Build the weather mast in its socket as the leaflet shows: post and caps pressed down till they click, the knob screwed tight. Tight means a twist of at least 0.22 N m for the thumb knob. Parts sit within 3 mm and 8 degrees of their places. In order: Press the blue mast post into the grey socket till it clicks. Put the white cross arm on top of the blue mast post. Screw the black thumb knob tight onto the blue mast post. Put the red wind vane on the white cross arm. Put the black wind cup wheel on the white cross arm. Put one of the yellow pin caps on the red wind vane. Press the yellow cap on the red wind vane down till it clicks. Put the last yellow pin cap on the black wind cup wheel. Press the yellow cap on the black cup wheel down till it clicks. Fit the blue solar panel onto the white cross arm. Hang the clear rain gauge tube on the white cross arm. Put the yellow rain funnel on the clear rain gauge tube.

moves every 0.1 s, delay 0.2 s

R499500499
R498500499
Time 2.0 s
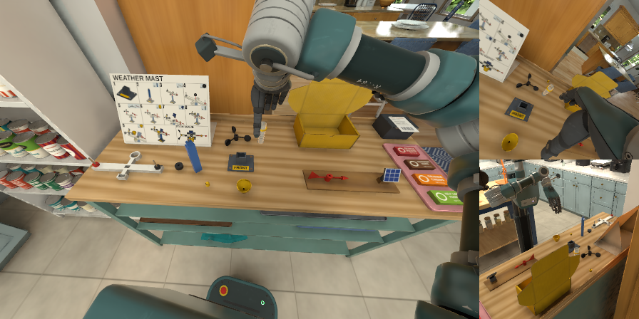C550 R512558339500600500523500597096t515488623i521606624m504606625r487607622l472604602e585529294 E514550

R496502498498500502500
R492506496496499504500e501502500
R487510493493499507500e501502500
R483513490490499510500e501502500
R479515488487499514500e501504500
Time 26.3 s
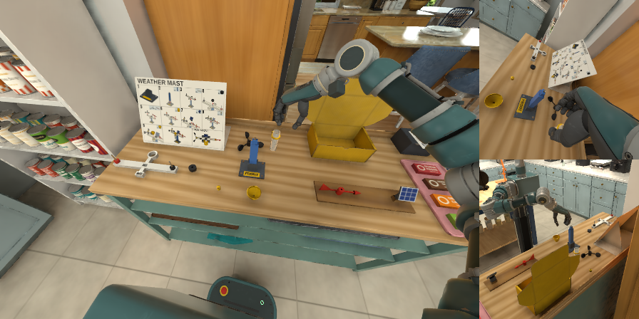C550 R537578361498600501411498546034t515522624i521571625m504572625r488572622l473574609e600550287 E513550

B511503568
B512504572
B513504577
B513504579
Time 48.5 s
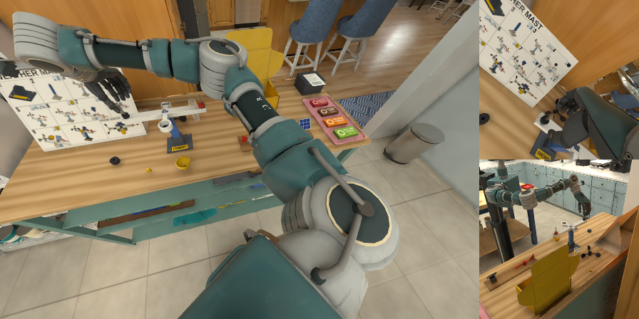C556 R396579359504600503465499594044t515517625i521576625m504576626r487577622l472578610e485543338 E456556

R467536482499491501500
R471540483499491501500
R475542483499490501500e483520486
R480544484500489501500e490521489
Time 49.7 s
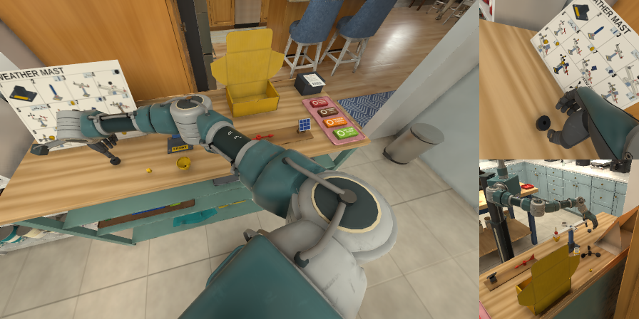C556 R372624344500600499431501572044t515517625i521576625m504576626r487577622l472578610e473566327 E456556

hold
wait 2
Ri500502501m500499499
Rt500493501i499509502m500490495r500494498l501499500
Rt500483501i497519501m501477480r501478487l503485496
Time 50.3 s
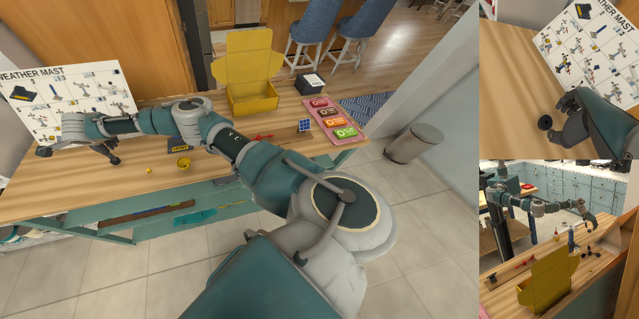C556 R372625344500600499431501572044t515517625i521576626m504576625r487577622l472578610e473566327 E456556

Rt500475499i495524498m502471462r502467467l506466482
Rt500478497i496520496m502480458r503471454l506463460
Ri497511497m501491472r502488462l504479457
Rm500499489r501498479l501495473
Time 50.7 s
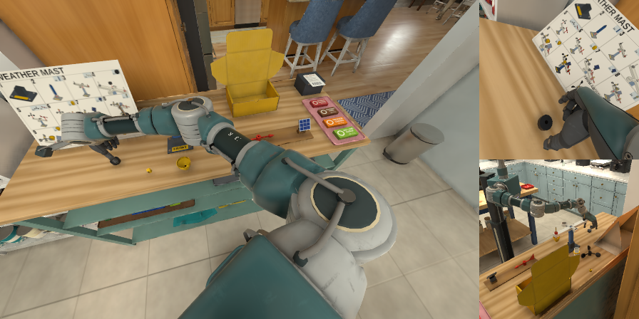C556 R372625344500600499431501573065t515493625i516602625m506545587r489542588l478543590e473566327 E456556

Rm500500496r500500493l499502491
Rm500500498r500500498l500501497
Rr500500498l500501497
hold
hold
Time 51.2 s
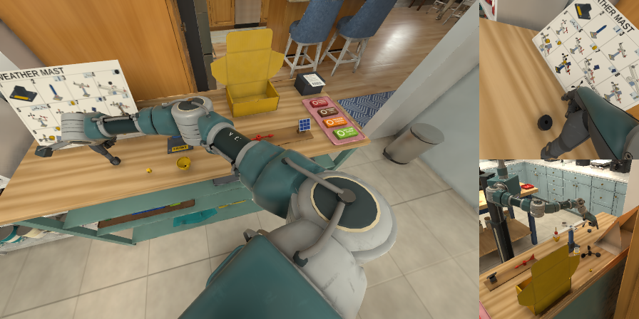C556 R372625344500600499431501573072t515488623i515606624m506544575r490540567l478539561e473566327 E456556

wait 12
R500509494501499501500t500509501i500497501
R499518491501498502500t500510502i500495502
R499521493t500509501
R499517496t500507500i500495501
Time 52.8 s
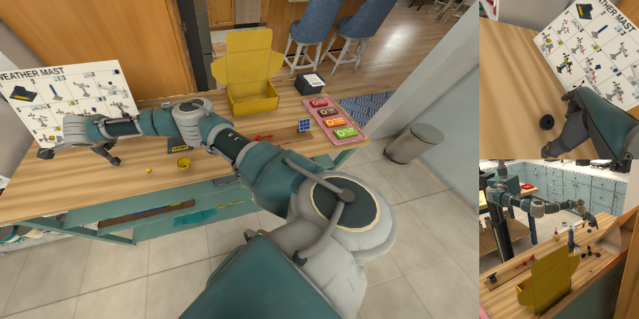C556 R372629342498600500430499572063t515495624i515603624m506544575r490540566l478539560e474569327 E456556

R500510498i500496500
Rt500506500
Rt500507500i500502499
Rt500507500
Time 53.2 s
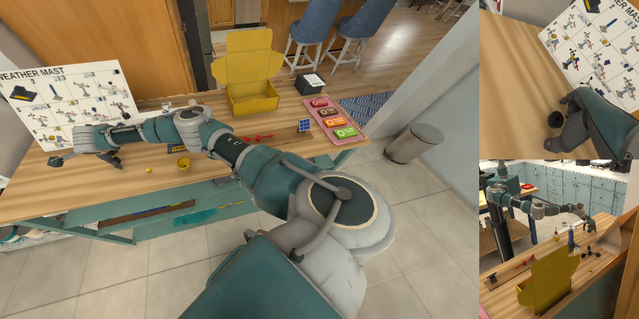C556 R372633341498600500430499571051t515502624i515594627m506544575r490540566l478539560e474571326 E456556

Rt500506500i500504498
Rt500505500i500504498
Rt500505500i500509498
hold
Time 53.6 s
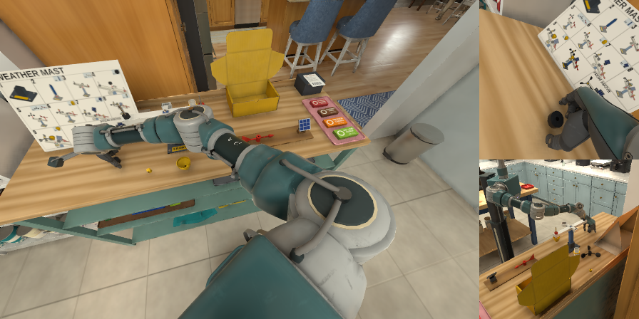C556 R372633341498600500430499571043t515510624i515593627m506544575r490540566l478539560e474571326 E456556

Rt500503500
Rt500503500
hold
Rt500502500
Rt500502500
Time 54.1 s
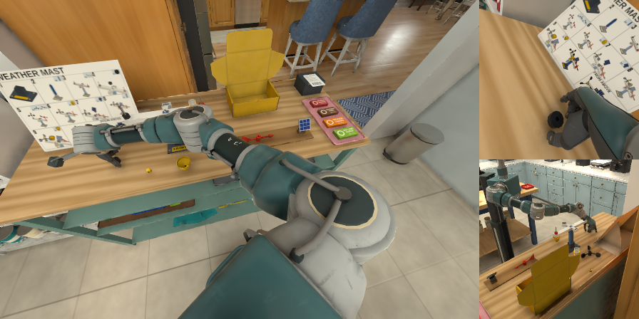C556 R372633341498600500430499571041t516516624i515601625m506544575r490540566l478539560e474571326 E456556

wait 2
Rt500501500
hold
Rt500497500i500501500
Rt500501500i500496501m500500499r500500499l500500499
Rt500499500i500499500r499500500
Rt500502500i500496500r500500501
Ri500497499r500500501l501500500
Ri500496500m500500501
Rt499501500i499495500
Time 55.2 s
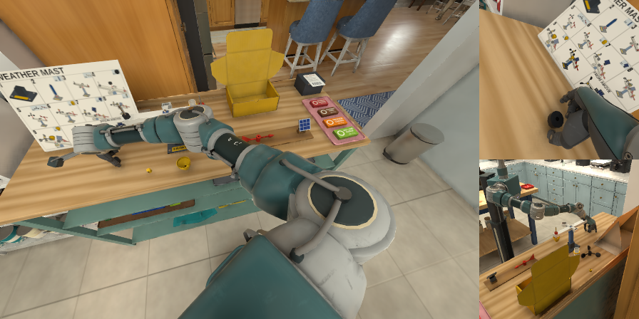C556 R372633341498600500430499571038t516517624i515596625m506544574r490540566l478540559e474571326 E456556

Ri499494500
Ri500495500
Rt500501500i500496500
Rt500496500i500495500
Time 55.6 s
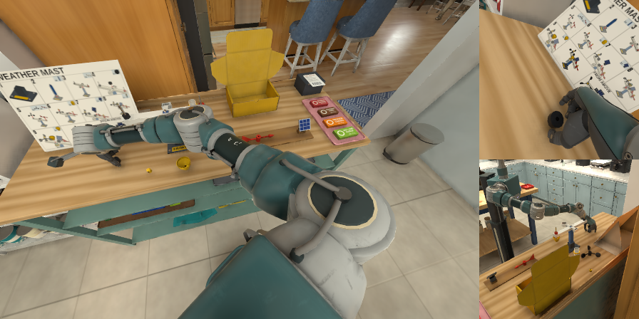C556 R372633341498600500430499571033t515518624i515589625m506544575r490540566l479540559e474571326 E456556

Ri500495500
Ri500495500
Ri500495500
Ri500495500
Ri500495500
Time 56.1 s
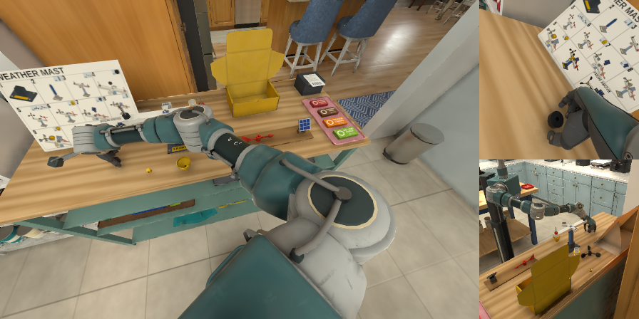C556 R372633341498600500430499571034t515514624i515583625m506544575r490540566l479540559e474571326 E456556

Ri500495500
Ri500495500
Ri500495500
Ri500495500
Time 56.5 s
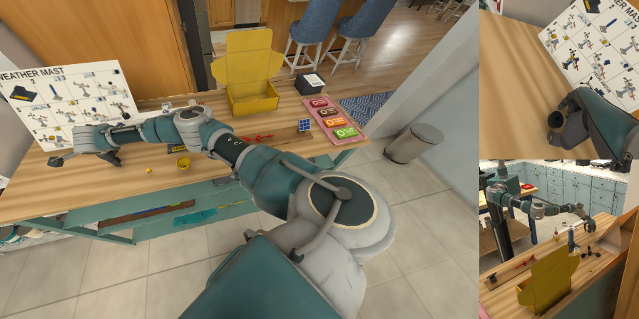C556 R372633341498600500430499571031t515514624i515577625m506544575r490540566l479540559e474571326 E456556

Ri500495500
Ri500495500
Ri500495500
Ri500495500
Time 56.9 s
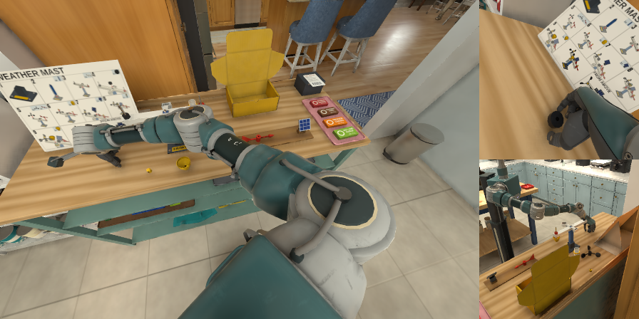C556 R372633341498600500430499571028t515514624i515572626m506544575r490540566l479540559e474571326 E456556

Ri500494500
Ri500494500
Ri500494500
Ri500494500
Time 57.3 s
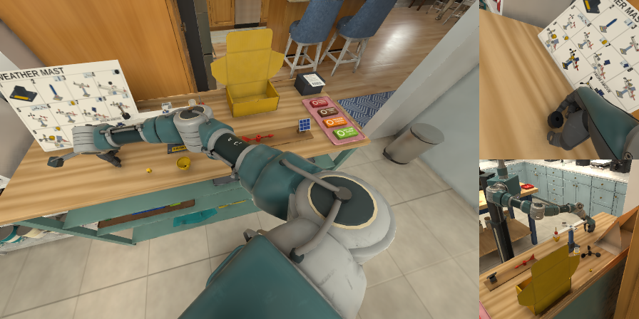C556 R372633341498600500430499571025t515514624i515565626m506544575r490540566l479540559e474571326 E456556

Ri500494500
Ri501494500
Ri501495500
Rt501508499i501495498m500500499r500500499
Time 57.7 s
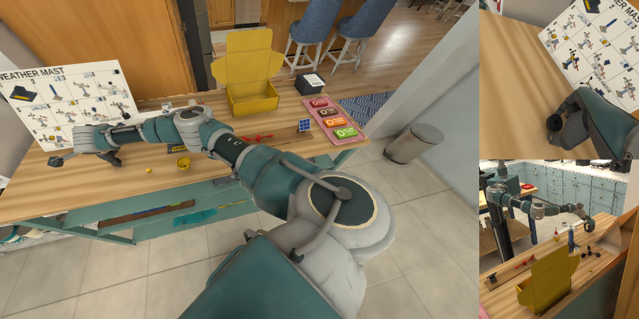C556 R372633341498600500430499571022t515514624i516559626m506544575r490540566l479540559e474571326 E456556

Rt501513499i501492497m500500497r500500497l500500498
Rt501516498i501490495
Ri502489496m500500497r500500497l500500497
Rt501513499m500500497r500500497
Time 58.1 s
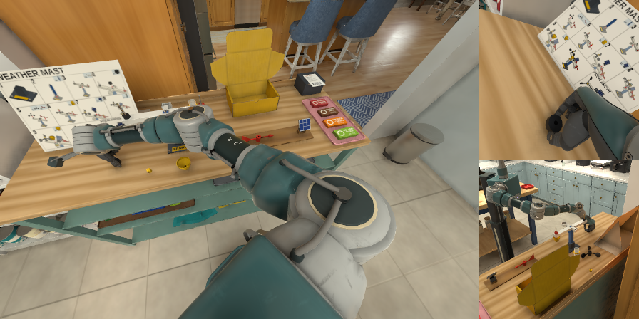C556 R372633341498600500430499571020t515515624i516557626m506544573r490540565l479540558e474571326 E456556

R500496498i502488496m500500497r500500497l501501498
R501487498500499500500m500500497r500500497l501501498
R503477497e505486507
R510468495500497500500m500500497r500500497l500500498
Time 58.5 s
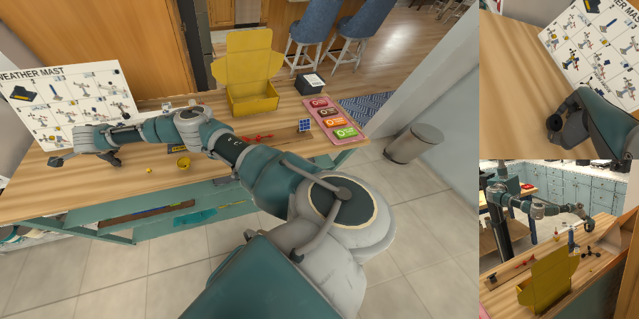C556 R372632341498600500430499571020t515516625i516558626m506544569r490540561l479540555e474570327 E456556

R517461493500496500500
R525458492500496499500m500500497r500501497l500500498
R530458491500497499500
R533459492500497500500m500500497l500501498
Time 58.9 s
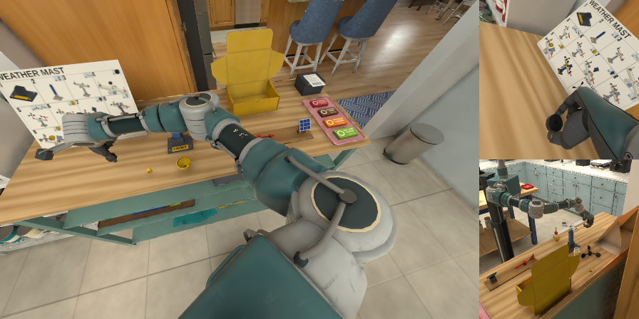C556 R377618340498600500427498568020t515516625i516557626m506544566r490540558l479540553e481563334 E456556

R535462494e532480519
R538464498499498499500m500501498r499501499e532480517
R540466503499497499500
R541470510499497499500
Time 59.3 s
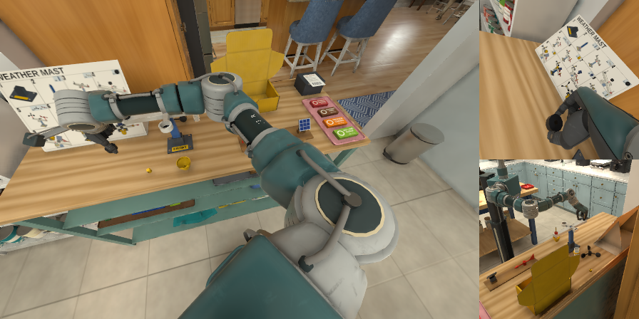C556 R391601338497600500424498565020t515516625i516557626m506544563r490541557l478541551e495555343 E456556

R542475517500497499500t502513498r500502500
R540479524500497499500
R537482530499497499500
R533485534499496500500e537495505
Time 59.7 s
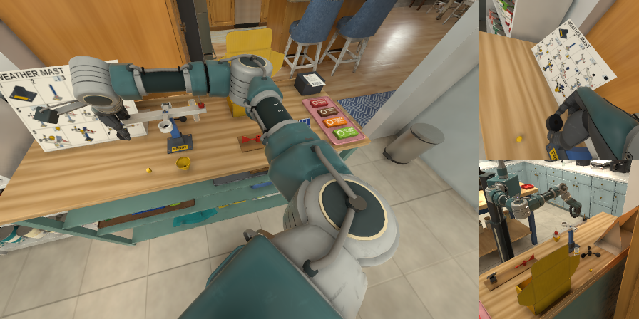C556 R408589344498600500421498562020t515516625i516557626m506545563r490543556l478542551e513551348 E456556

R529488535500496500500e533495503
R525490532500496500500e527497502
R520492527500496500500
R516495522500496500500
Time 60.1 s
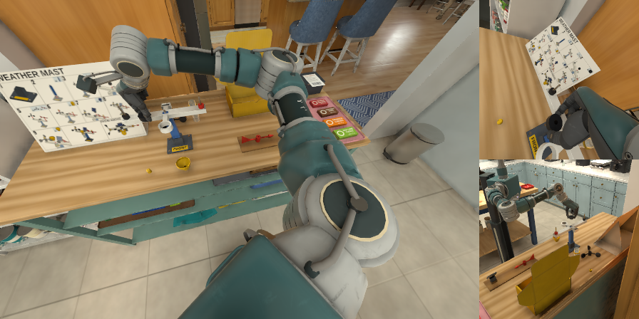C556 R422584359498600500418499558020t515516625i516558626m506545563r490543556l478542551e527550349 E456556

R511500516500496500500
R506505508500497500500
R503508502500497500500
hold
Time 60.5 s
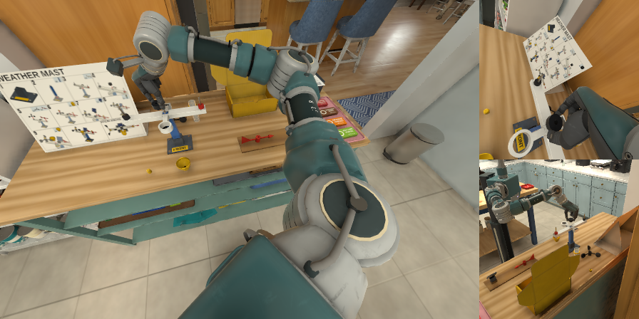C556 R428583368498600499415499553020t515516625i516558626m506545563r490543556l478542551e532550349 E456556

R500501499
hold
hold
hold
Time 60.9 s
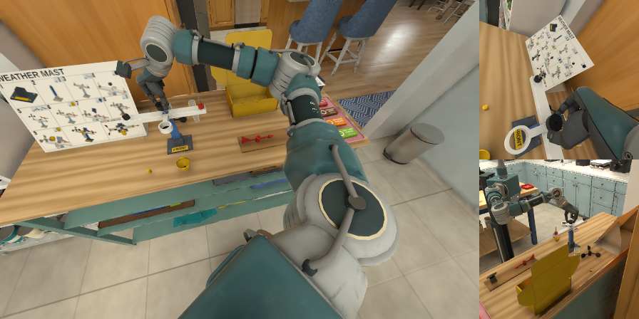C556 R428585369498600499414499551020t515516625i516558626m506545563r490543556l478542551e532551349 E456556

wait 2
R500500499
R501502500
R501503502500500499500
R501504502
R500504499
R501505498
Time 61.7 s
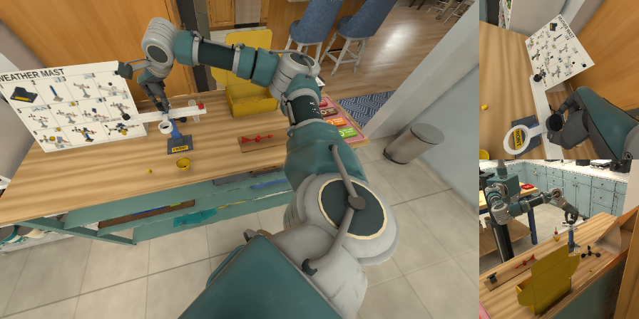C556 R428586370499600499414499551020t515516625i516558626m506545563r490543556l478542551e532552349 E456556

R501505498
R500505499
R500505499
R500504498
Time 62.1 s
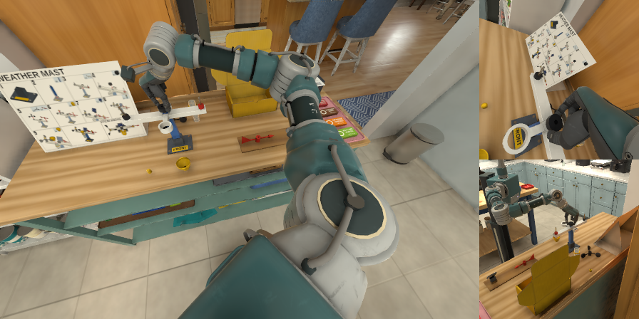C556 R429588370499600499414500551020t515516625i516558626m506545563r490543556l478542551e533553349 E456556

R500499498
hold
hold
hold
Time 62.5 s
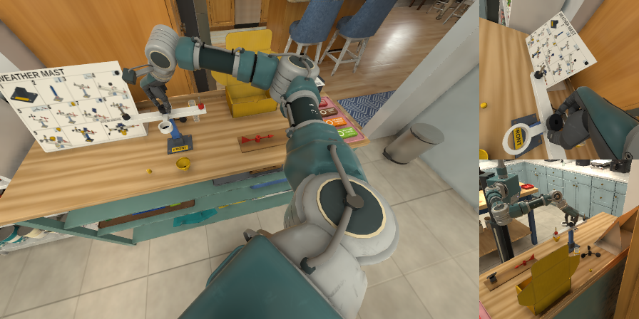C556 R429589370499600499414500551020t515516624i516558626m506545563r490543556l478542551e532553349 E456556

Rt500512498i502489496
hold
Rt500509499i501492497
Rt500503500i500498500
R500498498t500499500i500501500
Rt500499500i500501500
R501499498t500498500i500501500
R503499495t501498500i500502500
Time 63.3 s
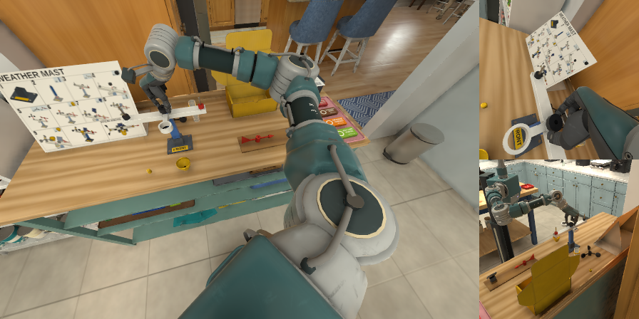C556 R429589370499600499414500551023t515515624i516560626m506545563r490543556l478542551e532553349 E456556

R506499493501500501500t500507500i500498499m500498512r500497510l501497509
R505500495501501501500t500509500
R502500497500502500500i501495499
R501500497500502500500t500507500i501494499
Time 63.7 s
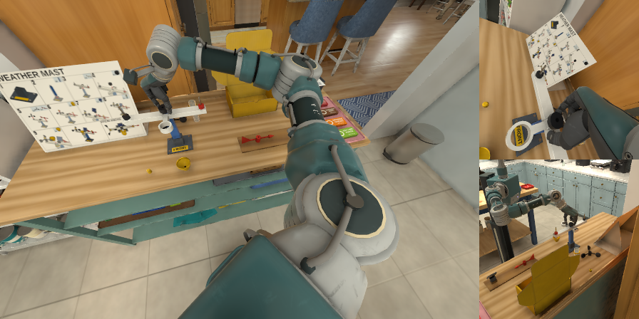C556 R430588369498600500414498552020t515519625i515565627m506543572r490540564l479539558e535553349 E456556

Rt500501500
R501500498t500505499i501489497m500500499r500500499l500501499
Rt501509498i502484495m500500497r500500497l500501498
Rt501512497i503482494l501500497
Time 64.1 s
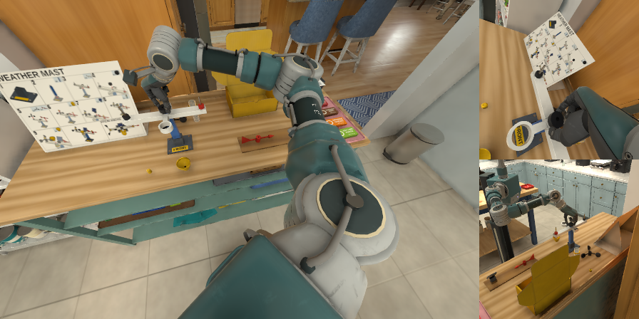C556 R430588369497600500415498553017t515522625i515565627m506543574r490540566l479539559e535553349 E456556

Ri503483495m500500497r500500497l501500497
Rm500500497r500500497
Rm500500497r500500497l500500498
R501500497500503499500m500500497r500500497l500500498
R501501498500514499500
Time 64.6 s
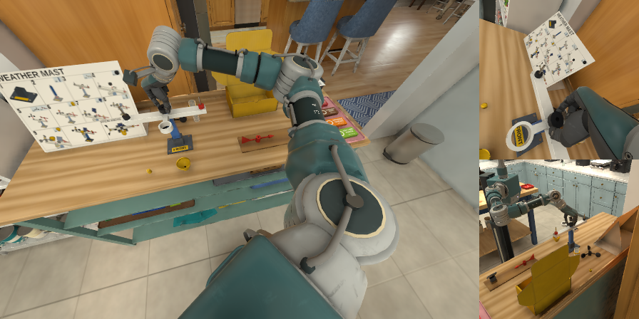C556 R430588369497600500415498553016t515523624i516564626m507543569r490540561l479539555e535553349 E456556

R501502498500526499500t501511498m500500497r500501497l500501498
R501502498500534499500
R501502498500538499500t502511498m500500497r500501498l500501498
R501503498501541499500
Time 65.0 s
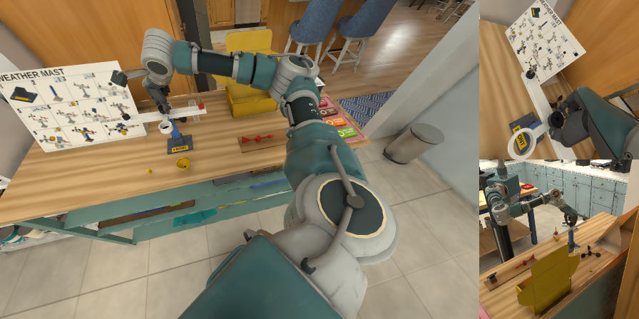C556 R430589369498600500437498577016t514523624i516564627m507543566r490541558l479540553e530553349 E456556

R500502497501542499500m500501498r500501498l500501499
R500502497501542499500
R500502497501538499500
R500502497501523499500
